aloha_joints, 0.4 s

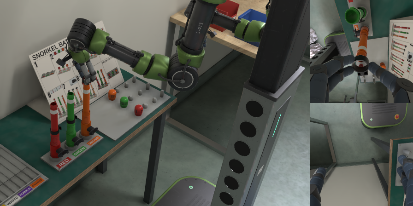R joints -7 -19 112 -40 -97 -87, 334 -260 947, 0 0 -100, 0 100 0, 126, tips 0 -75 146, 12 74 147, -12 74 147. L joints 32 -1 112 34 -92 145, 434 353 1052, -11 -21 -97, 96 -27 -5, 24, tips 0 21 145, 12 -20 146, -12 -21 146. Torso joints 815. Base. Camera -468 1309 1984, 42 -67 -62, -80 -60 10
[0.566, -0.009, 1.959, 0.600, -1.603, 2.524, 0.19, 0.000, 0.021, 0.145, 0.012, -0.020, 0.146, -0.012, -0.021, 0.146, -0.120, -0.337, 1.960, -0.693, -1.689, -1.513, 1.00, 0.000, -0.075, 0.146, 0.012, 0.074, 0.147, -0.012, 0.074, 0.147, 0.815, 0.000, 0.000, 0.000]

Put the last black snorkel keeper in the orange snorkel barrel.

[0.574, -0.019, 1.918, 0.612, -1.567, 2.485, 0.07, 0.000, 0.015, 0.144, 0.012, -0.017, 0.145, -0.012, -0.015, 0.145, -0.120, -0.338, 1.961, -0.694, -1.689, -1.513, 1.00, 0.000, -0.075, 0.146, 0.012, 0.074, 0.147, -0.012, 0.074, 0.147, 0.815, 0.000, 0.000, 0.000]
